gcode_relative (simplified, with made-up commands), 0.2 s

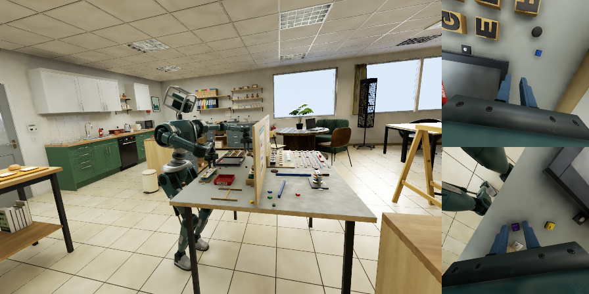R 256 70 18, 0 0 -100, 49 87 0, 30. L 418 474 91, 0 0 -100, 99 14 0, 19. Base. Camera 1080 -1284 492, -47 87 -19, 88 46 -7

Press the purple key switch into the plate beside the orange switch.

T1 G91 G1 X0.4 Y-0.2 Z0.0 A0.0 B0.0 C0.0 S9.5
T2 G91 G1 X0.0 Y0.0 Z0.0 A0.0 B0.0 C0.0 S28.1
